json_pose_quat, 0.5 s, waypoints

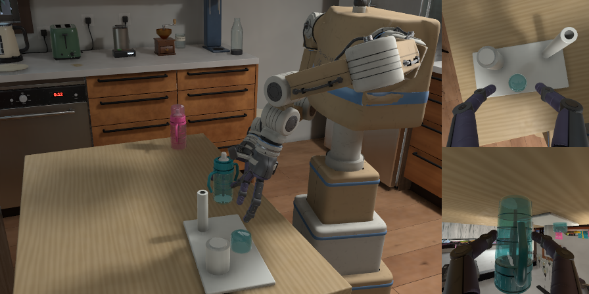R 428 111 66, 64 61 -47, -69 72 0, 55, tips 0 -38 146, 0 34 146. L 422 374 125, 34 5 -94, 0 -100 -5, 69, tips 0 43 146, 0 -43 147. Base. Camera 611 1265 659, -13 -91 -38, -99 14 1
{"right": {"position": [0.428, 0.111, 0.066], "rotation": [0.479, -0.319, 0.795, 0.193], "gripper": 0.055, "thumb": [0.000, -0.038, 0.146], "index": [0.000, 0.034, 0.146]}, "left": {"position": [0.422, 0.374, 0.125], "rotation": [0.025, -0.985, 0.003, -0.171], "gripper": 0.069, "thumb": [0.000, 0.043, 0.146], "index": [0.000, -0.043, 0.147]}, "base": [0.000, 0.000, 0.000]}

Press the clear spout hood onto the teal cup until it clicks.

{"right": {"position": [0.428, 0.111, 0.064], "rotation": [0.482, -0.321, 0.793, 0.191], "gripper": 0.041, "thumb": [0.000, -0.016, 0.141], "index": [0.000, 0.003, 0.137]}, "left": {"position": [0.423, 0.374, 0.080], "rotation": [0.014, -0.977, -0.077, -0.199], "index": [0.000, -0.042, 0.147]}}
